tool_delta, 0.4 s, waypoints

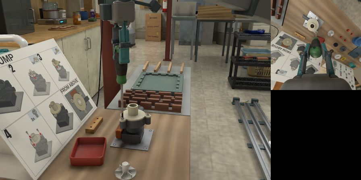R -37 144 637, 0 100 0, 40 0 -92, 32. Base. Camera 407, 0 35 94, 100 0 0

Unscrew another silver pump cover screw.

R498500502500501371468 B500499500
